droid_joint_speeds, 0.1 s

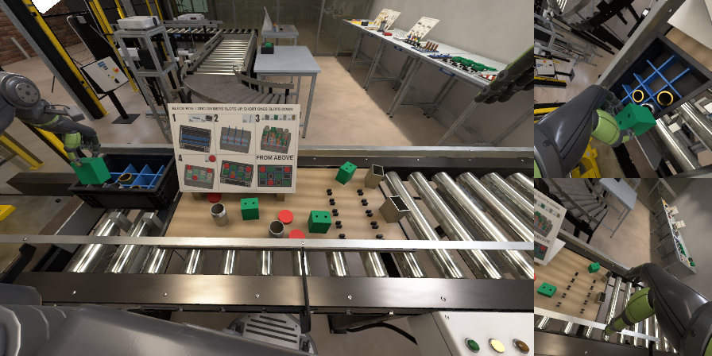R joints 138 64 -91 107 -82 97 -136, 404 -293 436, 0 0 -100, 100 0 0, 96, tips 15 -12 123, 21 106 124, 4 106 125, -13 107 122, -28 104 102. L joints 96 84 -83 77 76 -84 -4, 410 625 202, -34 17 -93, -94 -16 31, 24, tips 16 -20 124, 15 -73 125, 6 -45 63, -10 -43 55, -22 -42 51. Torso joints 463. Base. Head 10 47. Camera 101 15 558, 67 12 -73, 17 -98 0

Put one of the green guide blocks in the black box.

[0.00, 0.00, 0.00, 0.00, 0.00, 0.00, 0.00, 0.00, 0.000, 0.000, 0.000, 0.000, 0.000, 0.000, 0.000, 0.000, 0.000, 0.000, 0.000, 0.000, 0.000, 0.000, 0.000, -0.21, -0.16, 0.06, -0.83, 0.25, 0.81, -0.62, 0.91, 0.000, 0.000, 0.000, 0.000, 0.000, 0.000, 0.000, 0.000, 0.000, 0.000, 0.000, 0.000, 0.000, 0.000, 0.000, 0.000, 0.000, 0.000, 0.00, 0.00, 0.00]
